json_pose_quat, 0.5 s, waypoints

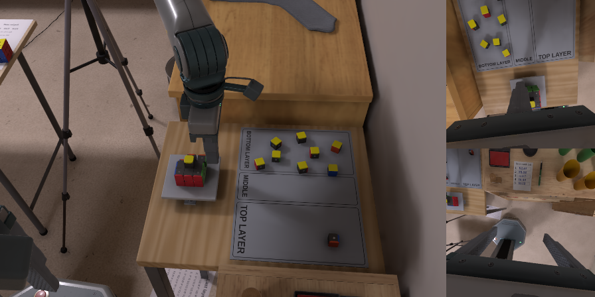R 422 -131 1196, 0 0 -100, 0 -100 0, 128. L 504 324 929, 0 0 -100, 8 -100 0, 0. Base. Camera 648 -197 1603, -14 62 -77, 98 17 -5
{"right": {"position": [0.422, -0.131, 1.196], "rotation": [0.001, 1.000, 0.000, -0.001], "gripper": 0.128}, "left": {"position": [0.504, 0.324, 0.929], "rotation": [0.000, 0.999, 0.042, 0.000], "gripper": 0.000}, "base": [0.000, 0.000, 0.000]}

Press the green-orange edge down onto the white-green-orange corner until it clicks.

{"left": {"position": [0.501, 0.323, 0.933], "rotation": [0.000, 0.999, 0.041, 0.000]}}
